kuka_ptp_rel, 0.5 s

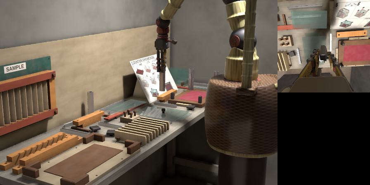R joints 27 18 29 90 1 43 -21, 550 -258 1104, 0 1 -100, -11 -99 -1, 30. Torso joints 394. Base. Camera -314 1939 1556, 41 -88 -25, -91 -42 -1

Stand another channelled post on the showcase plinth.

PTP_REL {A1 9.47, A2 7.86, A3 -1.62, A4 -8.07, A5 0.25, A6 1.60, A7 -10.33}
GRIP(0.3)
